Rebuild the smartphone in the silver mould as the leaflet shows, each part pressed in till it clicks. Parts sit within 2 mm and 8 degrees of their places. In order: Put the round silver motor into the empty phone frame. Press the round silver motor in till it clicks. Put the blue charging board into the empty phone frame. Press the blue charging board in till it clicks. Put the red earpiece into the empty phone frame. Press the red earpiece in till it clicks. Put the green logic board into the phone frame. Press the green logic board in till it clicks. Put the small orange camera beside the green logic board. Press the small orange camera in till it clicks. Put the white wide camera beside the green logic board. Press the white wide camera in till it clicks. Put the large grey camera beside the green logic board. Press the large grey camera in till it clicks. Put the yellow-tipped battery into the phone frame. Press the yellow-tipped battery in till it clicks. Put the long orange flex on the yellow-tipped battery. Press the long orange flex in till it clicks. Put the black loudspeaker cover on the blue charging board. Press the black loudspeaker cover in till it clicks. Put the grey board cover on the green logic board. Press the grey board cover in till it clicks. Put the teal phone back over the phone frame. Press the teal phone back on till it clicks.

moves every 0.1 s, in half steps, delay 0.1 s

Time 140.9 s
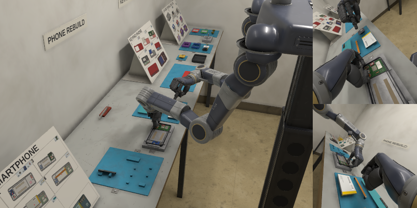C530 R530696600450570449451428450000t521544580i517548624m506543574r490541566l478539560e599671575 L509713566504600500475501403007t517469607i518437609m506457572r490459564l478460558e550664486

Li500500499m500500502r500500502l500500501
Lm500500502
Lr500501501
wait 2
L501496498
L501492498
L501480498
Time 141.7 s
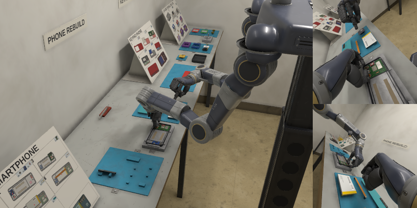C530 R530696600450570449451428450000t521544580i517548624m506543574r490541566l478539560e599671575 L509713566504600500475501403007t517469607i518437608m506457574r490460566l478461559e550664486

L501470498
L501462498
L502460497
L501466498
